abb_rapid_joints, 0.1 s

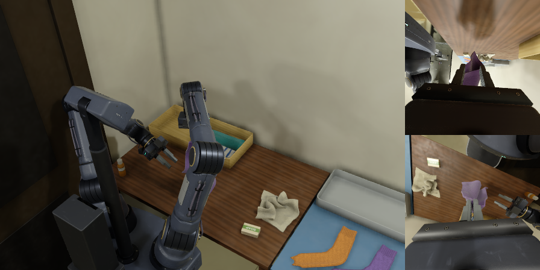R joints -28 15 16 82 -19 97 19, 363 -60 359, 0 0 -100, -42 91 0, 4. L joints 28 26 17 116 39 55 -130, 391 106 143, 0 -87 -50, 100 0 0, 34. Torso joints 493. Base. Camera -607 -828 1376, 62 47 -63, 57 -82 -5
T_ROB_R: MoveAbsJ [-28.2,15.1,15.6,82.4,-18.6,97.1,18.7], vmax, fine, tool0;
T_ROB_R: g_MoveTo 4.0;
T_ROB_L: MoveAbsJ [27.8,26.0,17.1,116.0,39.5,55.3,-129.5], vmax, fine, tool0;
T_ROB_L: g_MoveTo 33.9;
Set_torso [492.6];
Set_base [0.0,0.0,0.0];

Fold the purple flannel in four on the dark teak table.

T_ROB_R: MoveAbsJ [-29.1,14.8,14.6,82.4,-18.3,97.3,26.6], vmax, fine, tool0;
T_ROB_R: g_MoveTo 2.4;
T_ROB_L: MoveAbsJ [28.2,26.8,17.5,115.9,40.2,55.4,-130.3], vmax, fine, tool0;
